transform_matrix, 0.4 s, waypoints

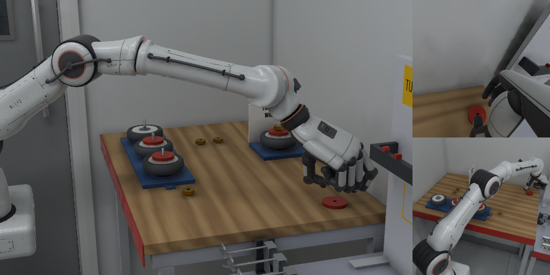R 846 -333 36, 17 21 -96, 76 -65 0, 30, tips 23 31 156, 23 102 158, 9 62 106, -14 57 94, -31 56 84. Base. Camera 220 -1579 590, 24 92 -30, 97 -26 -2
matrix: 0.628 0.759 0.173 0.846 0.730 -0.651 0.208 -0.333 0.271 -0.004 -0.963 0.036; gripper: 0.030; thumb: 0.023 0.031 0.156; index: 0.023 0.102 0.158; middle: 0.009 0.062 0.106; ring: -0.014 0.057 0.094; little: -0.031 0.056 0.084
base: 0.000 0.000 0.000

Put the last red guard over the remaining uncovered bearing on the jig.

matrix: 0.628 0.759 0.174 0.841 0.730 -0.651 0.208 -0.330 0.271 -0.004 -0.963 0.021; thumb: 0.023 0.032 0.156; middle: 0.009 0.062 0.105; ring: -0.014 0.058 0.093
